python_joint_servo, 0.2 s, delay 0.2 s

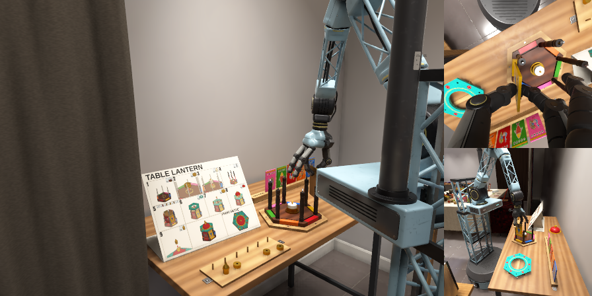R joints -11 27 -16 128 26 28 -112, 557 -6 998, 1 8 -100, 9 99 8, 0, tips 0 -13 175, 30 95 176, 0 10 177, -30 95 177. Torso joints 602. Base. Camera -551 699 1377, 94 -26 -21, -27 -96 -2
arm.servo_j([-0.184, 0.468, -0.278, 2.242, 0.453, 0.486, -1.949])
arm.gripper.move(0.000)
arm.move_thumb(0.000, -0.013, 0.175)
arm.move_index(0.030, 0.095, 0.176)
arm.move_middle(0.000, 0.010, 0.177)
arm.move_ring(-0.030, 0.095, 0.177)
torso.move(0.602)
base.move(0.000, 0.000, 0.000)

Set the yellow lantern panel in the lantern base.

arm.servo_j([-0.132, 0.550, -0.217, 2.249, 0.531, 0.394, -2.027])
arm.move_thumb(0.000, -0.004, 0.171)
arm.move_index(0.030, 0.094, 0.176)
arm.move_middle(0.000, -0.005, 0.171)
arm.move_ring(-0.030, 0.094, 0.177)
